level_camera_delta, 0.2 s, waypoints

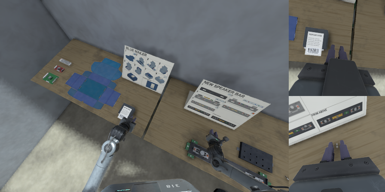R 566 901 43, 49 62 61, 78 0 -63, 22. L -83 772 129, 27 82 51, 88 0 -47, 16. Base. Head -4 68. Camera 946, 0 93 38, 100 0 0

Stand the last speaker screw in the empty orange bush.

R503507506500501499500 L500500500 B500500500
